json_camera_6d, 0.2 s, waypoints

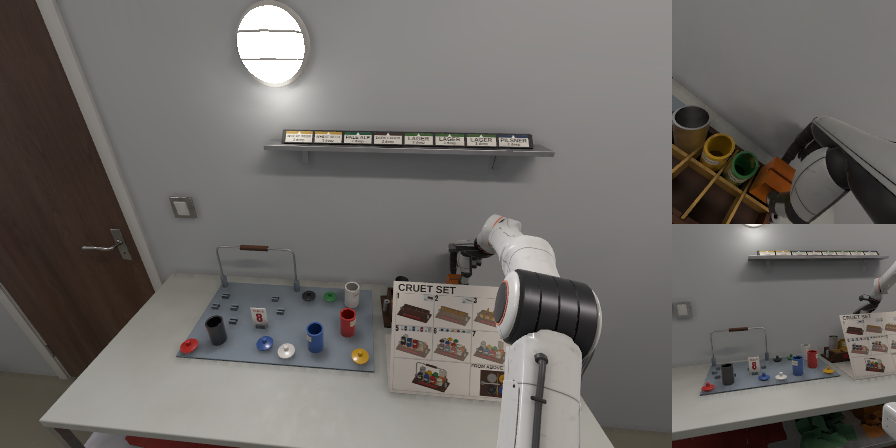R 418 190 992, 2 89 46, 3 -46 89, 29, tips 22 32 176, 22 100 178, 9 64 89, -14 61 79, -31 59 72. Base. Camera 785, 0 -87 -49
{"arm": {"position": [0.418, 0.190, 0.992], "rotation": [-0.999, 0.001, 0.034, 0.030, -0.464, 0.885], "gripper": 0.029, "thumb": [0.022, 0.032, 0.176], "index": [0.022, 0.100, 0.178], "middle": [0.009, 0.064, 0.089], "ring": [-0.014, 0.061, 0.079], "little": [-0.031, 0.059, 0.072]}, "base": [0.000, 0.000, 0.000]}

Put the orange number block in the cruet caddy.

{"arm": {"position": [0.418, 0.191, 0.991], "rotation": [-0.999, 0.002, 0.032, 0.028, -0.465, 0.885], "gripper": 0.013, "thumb": [0.024, 0.049, 0.173], "index": [0.024, 0.082, 0.174], "middle": [0.009, 0.064, 0.089], "ring": [-0.014, 0.061, 0.079], "little": [-0.030, 0.059, 0.073]}, "base": [0.000, 0.000, 0.000]}
